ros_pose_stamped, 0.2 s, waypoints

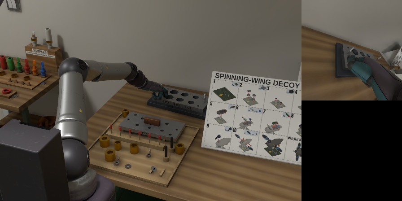R 790 22 31, 7 -5 -100, 78 -62 9, 6, tips 51 87 77, 16 110 120, 7 105 124, -10 40 58, -14 33 65. Base. Camera -687 -552 943, 81 32 -49, 36 -93 -1
pose: {position: {x: 0.7902, y: 0.0224, z: 0.0309}, orientation: {x: 0.901, y: 0.433, z: 0.021, w: 0.037}}
gripper: {position: 0.0057}
thumb: {thumb_x: 0.0512, thumb_y: 0.0866, thumb_z: 0.0767}
index: {index_x: 0.0158, index_y: 0.1096, index_z: 0.1202}
middle: {middle_x: 0.0070, middle_y: 0.1049, middle_z: 0.1245}
ring: {ring_x: -0.0096, ring_y: 0.0401, ring_z: 0.0576}
little: {little_x: -0.0143, little_y: 0.0326, little_z: 0.0645}
base: {forward: 0.0000, left: 0.0000, turn_left: 0.000}

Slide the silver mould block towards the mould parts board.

pose: {position: {x: 0.7882, y: 0.0415, z: 0.0273}, orientation: {x: 0.889, y: 0.456, z: 0.017, w: 0.031}}
gripper: {position: 0.0000}
thumb: {thumb_x: 0.0511, thumb_y: 0.0867, thumb_z: 0.0767}
index: {index_x: 0.0221, index_y: 0.0789, index_z: 0.1257}
middle: {middle_x: 0.0087, middle_y: 0.0840, middle_z: 0.1241}
ring: {ring_x: -0.0102, ring_y: 0.0373, ring_z: 0.0582}
little: {little_x: -0.0132, little_y: 0.0343, little_z: 0.0620}
base: {forward: 0.0000, left: 0.0000, turn_left: -0.001}
